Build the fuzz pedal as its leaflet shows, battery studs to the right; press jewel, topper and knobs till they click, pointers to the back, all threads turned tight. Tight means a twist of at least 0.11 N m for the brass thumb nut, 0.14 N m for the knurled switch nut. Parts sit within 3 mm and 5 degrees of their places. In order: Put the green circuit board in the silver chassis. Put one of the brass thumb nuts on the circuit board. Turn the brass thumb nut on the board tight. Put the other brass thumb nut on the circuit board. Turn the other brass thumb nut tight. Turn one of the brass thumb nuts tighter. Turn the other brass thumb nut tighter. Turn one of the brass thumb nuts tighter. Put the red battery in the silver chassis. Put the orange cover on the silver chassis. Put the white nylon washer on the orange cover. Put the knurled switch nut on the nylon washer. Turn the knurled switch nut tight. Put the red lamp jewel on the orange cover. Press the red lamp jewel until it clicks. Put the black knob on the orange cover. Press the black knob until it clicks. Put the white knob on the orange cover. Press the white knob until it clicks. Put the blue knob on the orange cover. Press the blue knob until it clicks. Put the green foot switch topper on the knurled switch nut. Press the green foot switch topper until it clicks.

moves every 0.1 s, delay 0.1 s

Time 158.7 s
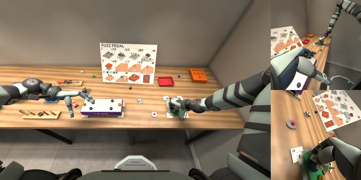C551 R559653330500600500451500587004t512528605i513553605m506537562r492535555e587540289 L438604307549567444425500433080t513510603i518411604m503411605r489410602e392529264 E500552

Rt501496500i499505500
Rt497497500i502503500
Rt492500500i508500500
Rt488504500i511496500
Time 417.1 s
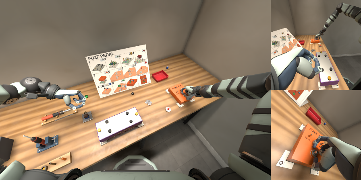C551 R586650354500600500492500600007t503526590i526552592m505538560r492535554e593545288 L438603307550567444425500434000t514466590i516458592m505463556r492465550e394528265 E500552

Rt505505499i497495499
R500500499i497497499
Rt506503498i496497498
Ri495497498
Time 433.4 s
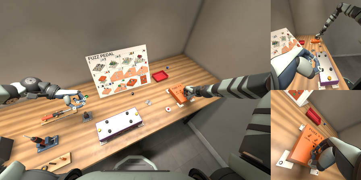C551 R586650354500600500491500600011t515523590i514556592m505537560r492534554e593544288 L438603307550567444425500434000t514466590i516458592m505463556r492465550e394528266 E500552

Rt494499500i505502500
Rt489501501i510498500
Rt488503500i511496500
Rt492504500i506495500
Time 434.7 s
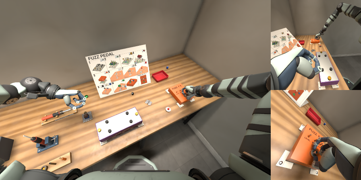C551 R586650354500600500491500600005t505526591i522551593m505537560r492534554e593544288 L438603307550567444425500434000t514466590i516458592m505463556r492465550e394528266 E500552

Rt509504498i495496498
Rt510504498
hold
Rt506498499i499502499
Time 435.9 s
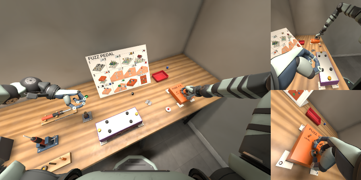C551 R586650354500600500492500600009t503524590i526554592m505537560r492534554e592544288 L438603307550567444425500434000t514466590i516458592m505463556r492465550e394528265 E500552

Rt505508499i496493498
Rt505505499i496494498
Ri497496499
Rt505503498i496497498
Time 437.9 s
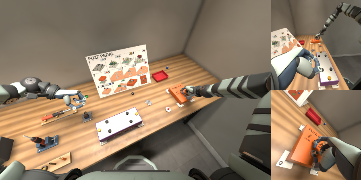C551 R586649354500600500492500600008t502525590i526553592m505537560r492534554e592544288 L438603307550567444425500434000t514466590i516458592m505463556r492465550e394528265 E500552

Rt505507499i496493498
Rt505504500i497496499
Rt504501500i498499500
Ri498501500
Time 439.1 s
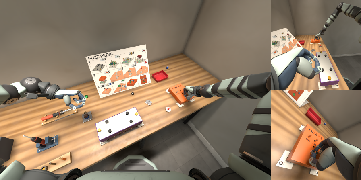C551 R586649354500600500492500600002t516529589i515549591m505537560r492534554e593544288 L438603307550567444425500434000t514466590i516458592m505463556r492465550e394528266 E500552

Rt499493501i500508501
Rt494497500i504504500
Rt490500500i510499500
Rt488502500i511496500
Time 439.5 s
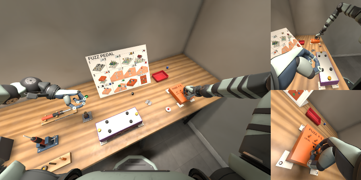C551 R586649354500600500492500600013t512521590i517558592m505537560r492534554e592544288 L438603307550567444425500434000t514466590i516458592m505463556r492465550e394528266 E500552

Rt491504500i507495500
Rt497505499i502495499
Rt502507499i497493498
Rt505507499i496493498
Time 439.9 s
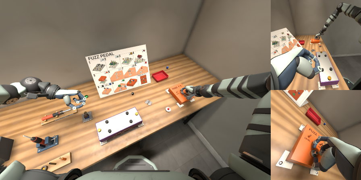C551 R586649354500600500492500600006t503526590i526552592m505537560r492534554e592544288 L438603307550567444425500434000t514466590i516458592m505463556r492465550e394528266 E500552

Rt505504500i496495499
Rt504502500
Rt503500500i498500500
Rt504500499i498501500
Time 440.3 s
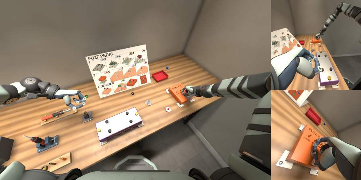C551 R587650354500600500492500600000t508531590i521546590m505537560r492534554e592544288 L438603307550567444425500434000t514466590i516458592m505463556r492465550e394528266 E500552

Rt504499499i497502500
Rt505500499i497501500
Rt505500499i497501500
Rt504501499i497500500
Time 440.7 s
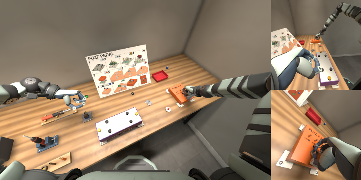C551 R586649354500600500492500600001t512529589i518548590m505537560r492534554e592544288 L438603307550567444425500434000t514466590i516458592m505463556r492465550e394528266 E500552

Rt504501499
Rt501495501i498506501
Rt500493501i498509501
Rt500493501i499509501
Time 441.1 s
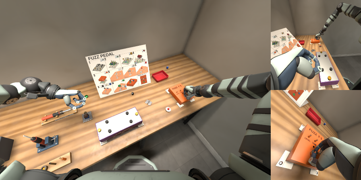C551 R586649354500600500492500600008t516525590i515553591m505537560r492534554e592544288 L438603307550567444425500434000t514466590i516458592m505463556r492465550e394528266 E500552

Rt496496501i502505501
Rt492499500i508501500
Rt488502500i511497500
Rt489503500i509496500
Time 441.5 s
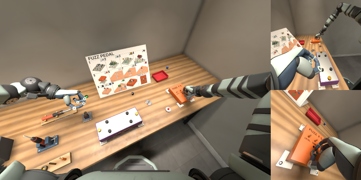C551 R586649354500600500492500600013t510522590i520558592m505537560r492534554e592544288 L438603307550567444425500434000t514466590i516458592m505463556r492465550e394528266 E500552

Rt495504500i504495500
Rt501506500i499493499
Rt504507499i496492498
Rt505506499i496494498
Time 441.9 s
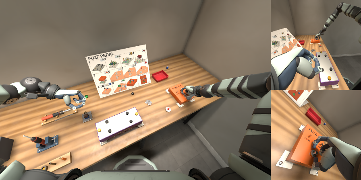C551 R587649354500600500492500600003t504527590i524549591m505537560r492534554e592544288 L438603307550567444425500434000t514466590i516458592m505463556r492465550e394528266 E500552

Rt505504499
Ri497497499
Rt507503498i496497498
Rt508503498i495498498
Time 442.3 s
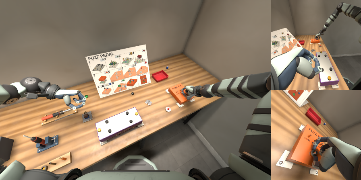C551 R586649354500600500491500600005t504527591i522551592m505537560r492534554e592544288 L438603307550567444425500434000t514466590i516458592m505463556r492465550e394528266 E500552

Rt509503498i495497498
Rt510503498i495497498
Rt510503498i496496498
hold
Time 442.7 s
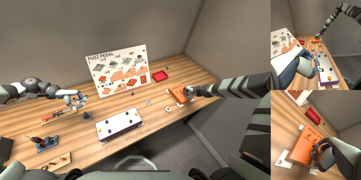C551 R587649354500600500491500600007t508526591i517553593m505537560r492534554e592544288 L437603307549567444425500434000t514466590i516458592m505463556r492465550e394528266 E500552

Rt507498500i498500500
Rt507497500i499503500
Rt505496500i499505500
Rt500497500i501505500
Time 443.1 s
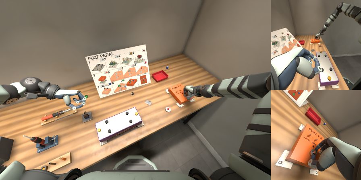C551 R586649354500600500491500600011t516523590i514555593m505537560r492534554e593544288 L438603307550567444425500434000t514466590i516458592m505463556r492465550e394528266 E500552

Rt494499500i505502500
Rt489501500i510498500
Rt488503500i511496500
Rt492504500i506495499
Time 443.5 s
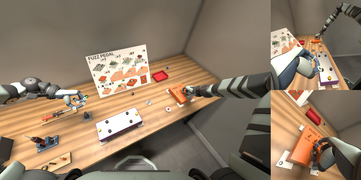C551 R586650354500600500492500600011t505523591i524556593m505537560r492534554e592544288 L438603307550567444425500434000t514466590i516458592m505463556r492465550e394528265 E500552

Rt499505500i501494499
Rt504507499i497493498
Rt505507498i496493498
Rt505504499
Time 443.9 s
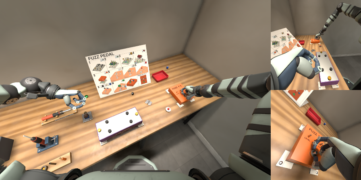C551 R587649354500600500492500600003t504527591i524549592m505537560r492534554e592544288 L438603307550567444425500434000t514466590i516458592m505463556r492465550e394528266 E500552

Ri497497499
Rt506503498i496497498
Rt507503498i495498498
Rt509503498i495498498
Rt509503498i495497498
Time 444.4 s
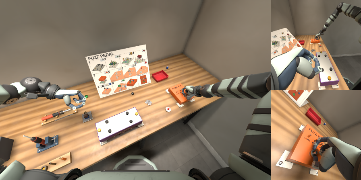C551 R587649354500600500491500600005t505526591i521551592m505537560r492534554e593544288 L438603307550567444425500434000t514466590i516458592m505463556r492465550e394528266 E500552

Rt509504498i495496498
Rt509504498
Rt509504498
Rt507502498i500497498
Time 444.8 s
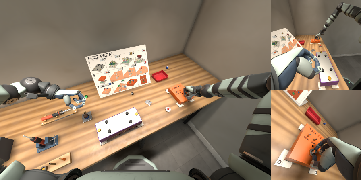C551 R587650354500600500492500600007t509526591i515552592m505537560r492534554e592544287 L437603307549567444425500434000t514466590i516458592m505463556r492465550e393528265 E500552

Rt506499499i499502499
Rt505496500i499505500
hold
hold
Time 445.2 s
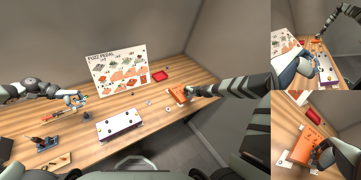C551 R586649354500600500491500600012t516522590i514557592m505537560r492534554e593544288 L438603307550567444425500434000t514466590i516458592m505463556r492465550e394528266 E500552

Rt499499500i500502500
Ri501501500
Rt501500500i500499500
Rt500499500i500500499m500500501
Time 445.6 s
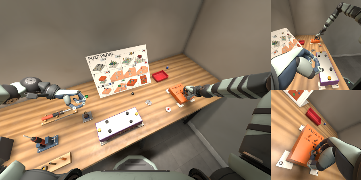C551 R586650354500600500492500600014t516521590i514558592m505537560r492534554e592544288 L438603307550567444425500434000t514466590i516458592m505463556r492465550e394528265 E500552

Rt499499500i500501499m500499502r500500502
Rt498499500i500502500
R500500499i500501500
R501502498m500500501
R501504498
hold
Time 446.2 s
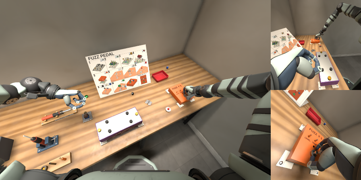C551 R587650354500600500492500600015t514520590i514559591m505536562r492534556e593545288 L438603307550567444425500434000t514466590i516458592m505463556r492465550e394528266 E500552

hold
hold
Rt500503500i500497500 Lt500497499i500502498
Rt500505500i500495500 Lm500500501
Lr500500501
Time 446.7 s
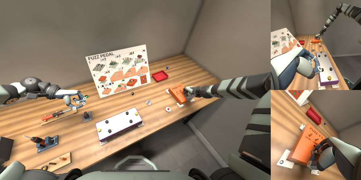C551 R587651354500600500492500600012t514522591i514556591m505536562r492534556e593545288 L438603307550567444425500434000t514466591i516458592m506463556r492465550e394528266 E500552

Rt501503500i501495500
Rt500500499i500498499 Lt501498499
Rt501508496i502490495m500500498r500500498
Rt502517492i503483490m500500497 Li501502499
Rt502520490i504481488r500500497
Rt502519490m500500497 Lt500499499
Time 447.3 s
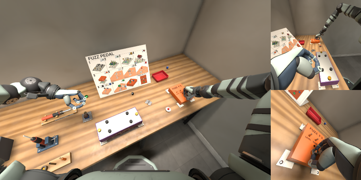C551 R587651354500600500492500600008t515525590i516554591m505536560r492534554e593545288 L438603307550567444425500434000t514466591i516457592m506463557r492465551e394528265 E500552

Rt502521488i503479486r500500498
Rm500500497r500500498
Rr500500498
hold
R500500499500502500500m500500498r500500498
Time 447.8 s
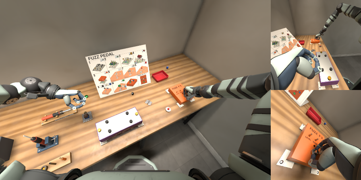C551 R587651354500600500491500600008t514525590i515554592m505536556r492534550e593545288 L438603307550567444425500434000t514467590i517458592m506463557r492465551e394528266 E500552

R500500499500508500500
R500500499500513500500
R500500499500515500500m500501498r500501498
R501500499501515500500
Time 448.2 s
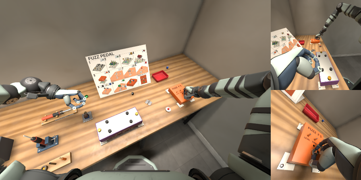C551 R586651354500600500510500599008t511525590i515554592m505537554r492534548e591544289 L438603307550567444425500434000t514467590i517458592m506463557r492465551e394528266 E500552

R501500498501515500500
R501500498500515500500
R501500498500515500500t507521488r500501499
R501500498500516499500
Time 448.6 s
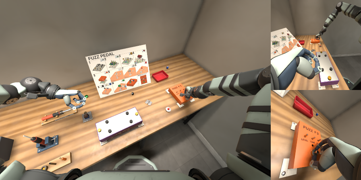C551 R587651354500600500529500596008t510525590i515554592m505537553r492535547e587543291 L438603307550567444425500434000t514467590i517458592m506463557r492465551e394528265 E500552

R501500498500516500500
R501500498500515500500
R501500498500515500500
R501500498500515500500t509521487r500501500
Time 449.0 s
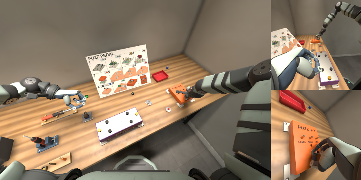C551 R587651353500600500550500587008t509525590i516554592m505537553r492536547e583544294 L438603307550567444425500434000t514467590i517458592m506463557r492465551e394528265 E500552

R501500498500515500500
R500500498500513500500 Lt501498499
R500500498500507500500
hold
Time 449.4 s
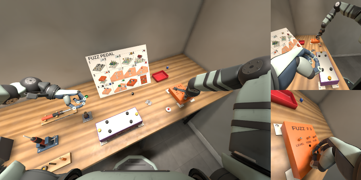C551 R587651353500600500564500577008t509525590i516554592m505537553r492536546e579545296 L438603307550567444425500434000t515467590i517458592m506463557r492465551e394528265 E500552

R501500498500501500500
Rt511521487i504479486 Lt500498499
Rt507514493i501486493
Rt501503499i500497499
